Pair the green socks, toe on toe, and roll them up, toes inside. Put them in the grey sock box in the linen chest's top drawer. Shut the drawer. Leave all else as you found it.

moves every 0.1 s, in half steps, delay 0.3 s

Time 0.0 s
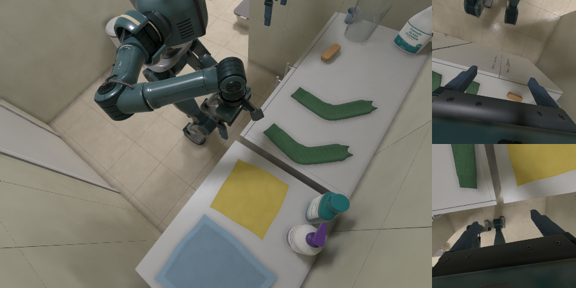C565 R498649333499600500443500418110e423605331 L538632432500600499557501582110e550589506

hold
B504498499
B513493497
B526485494
B537478491
B546473489
B551471488
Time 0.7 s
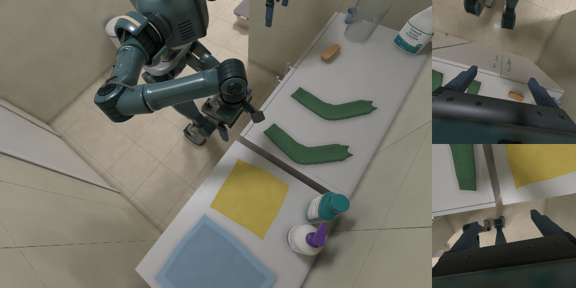C565 R499648328499600500442500419110e424605325 L540632426500600499558501582110e553589500

B553470488
B550472489
B543475490
B534481492
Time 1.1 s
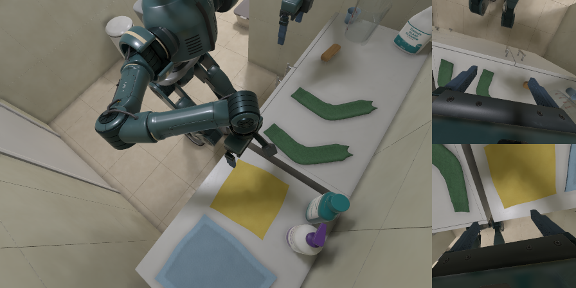C565 R505649303499600500439500421110e430605304 L550632400500600499561501580110e564589474

B523487494
hold
hold
hold
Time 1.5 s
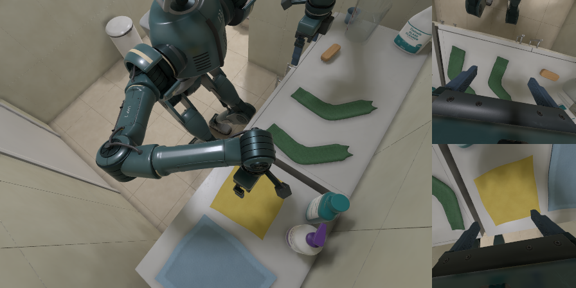C565 R509649285499600501437500422110e434605288 L556633381500600499563501578110e572589454

hold
hold
hold
hold
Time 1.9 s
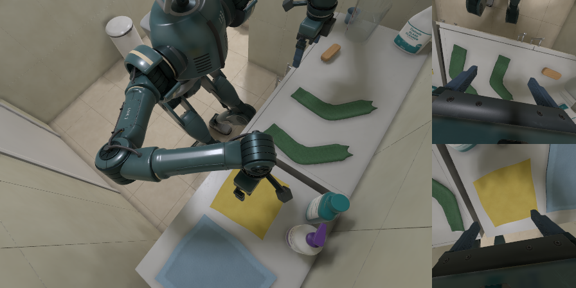C565 R508649286499600500437500422110e433605288 L556632382500600499563501578110e572589454

R508506521500502500496 L513510472497486499489
R518510543500502500492 L525518446494470500478
R521512552500504500500 L529524434492458501500
R521512552500504500496 L531522433492452501478
R519512551500504500500 L529522434490448502500
